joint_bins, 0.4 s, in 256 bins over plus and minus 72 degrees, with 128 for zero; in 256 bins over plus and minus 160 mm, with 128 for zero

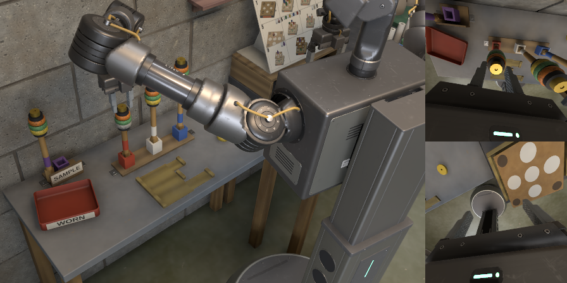R joints 143 26 -125 140 -50 25 -162, 358 -199 1046, 0 0 -100, 0 -100 0, 110. L joints 127 48 -135 102 -70 20 -37, 505 420 975, 0 0 -100, 9 -100 0, 39. Torso joints 692. Base. Camera -554 767 1850, 62 -39 -68, -49 -87 6

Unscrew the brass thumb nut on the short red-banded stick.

128 128 128 128 128 128 128 255 128 128 128 128 128 128 43 91 129 128 128 128
